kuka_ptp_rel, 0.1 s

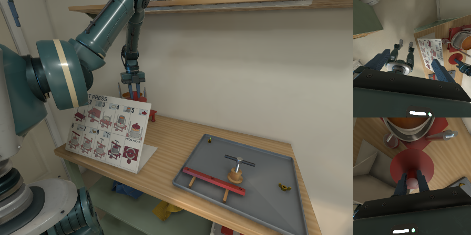R joints -4 138 -34 112 -45 47 -4, 306 -501 236, 0 0 -100, -10 -99 0, 26. L joints 150 -14 -131 45 -14 104 -134, 411 -66 553, 0 0 -100, 0 -100 0, 110. Torso joints 493. Base. Camera -478 -198 522, 72 -53 -45, -59 -81 2

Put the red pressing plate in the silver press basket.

R: PTP_REL {A1 -5.01, A2 -0.95, A3 5.72, A4 -4.35, A5 0.42, A6 1.90, A7 1.04}
R: GRIP(0.0)
L: PTP_REL {A1 0.06, A2 0.06, A3 0.01, A4 0.16, A5 0.01, A6 -0.08, A7 0.02}
